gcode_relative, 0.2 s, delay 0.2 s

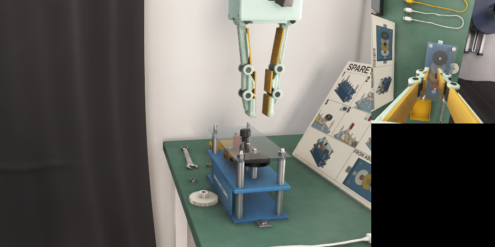R 585 -629 210, 2 -1 -100, 1 100 -1, 24. Base. Camera -143 -348 370, 95 -17 -25, -18 -98 0

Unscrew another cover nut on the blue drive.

G91 G1 X-21.6 Y-5.1 Z-16.4 A0.0 B-0.1 C-10.8 S24.3
